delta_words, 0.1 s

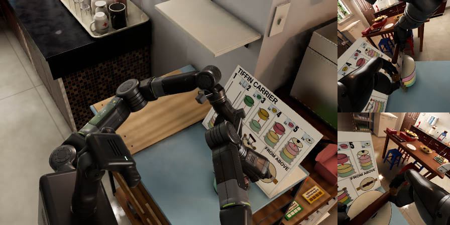R 277 890 593, 14 96 26, 89 0 -46, 18, tips 14 30 124, 24 61 125, 6 64 126, -10 43 56, -22 42 51. L 197 892 715, -13 96 -26, -89 1 46, 19, tips 18 -30 124, 24 -64 125, 5 -63 125, -10 -43 56, -22 -42 51. Base. Camera 1088, 1 73 69, 100 -1 0

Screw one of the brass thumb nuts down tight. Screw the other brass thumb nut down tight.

R left 1 up 1 tipaway 0 close 15t500507498i499497498m500495498r500499500l500500500 L left 1 up 1 near 1 tipaway 0 close 15t498493499i499503499m500502499r500500500l500500500 B500500500
